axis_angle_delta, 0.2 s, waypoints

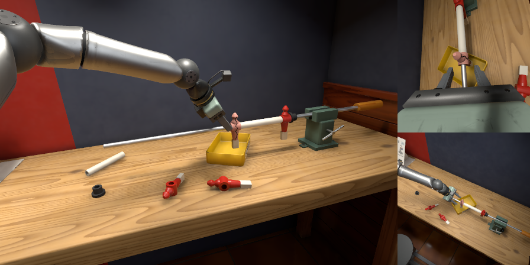R 576 -478 149, 28 -58 -76, -94 -1 -34, 50. Base. Camera -100 -237 383, 92 -20 -35, -24 -97 -7

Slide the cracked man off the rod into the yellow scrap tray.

position: 0.9 -1.8 -2.4; rotation: -0.51 -0.86 0.01 0.2
base: 0.0 0.0 0.0
